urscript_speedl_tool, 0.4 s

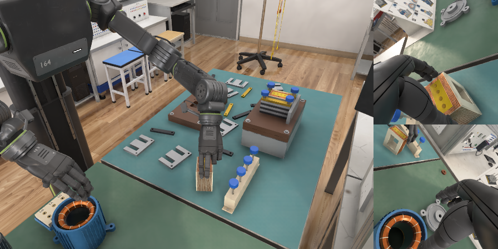R -270 434 389, 0 100 0, 99 0 -17, 81, tips 13 -10 103, 18 89 104, 3 90 105, -11 90 102, -24 88 86. L 34 536 553, -1 100 0, 9 0 100, 74, tips 13 4 105, 20 -83 106, 5 -83 105, -8 -34 56, -18 -33 50. Base. Camera 617, -2 58 81, 100 3 0

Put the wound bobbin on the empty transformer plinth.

speedl(in_tool([0.000, 0.000, 0.000, 0.00, 0.00, 0.00]), a=5) # right
rq_move(0) # right
set_thumb([0.000, 0.000, 0.000]) # right
set_index([0.000, 0.000, 0.000]) # right
set_middle([0.000, 0.000, 0.000]) # right
set_ring([0.000, 0.000, 0.000]) # right
set_little([0.000, 0.000, 0.000]) # right
speedl(in_tool([-0.001, 0.001, 0.010, 0.00, 0.00, 0.00]), a=5) # left
rq_move(20) # left
set_thumb([0.000, 0.000, 0.000]) # left
set_index([0.000, 0.000, 0.000]) # left
set_middle([0.000, 0.000, 0.000]) # left
set_ring([0.000, 0.000, 0.000]) # left
set_little([0.000, 0.000, 0.000]) # left
set_base([0.000, 0.000, 0.000])
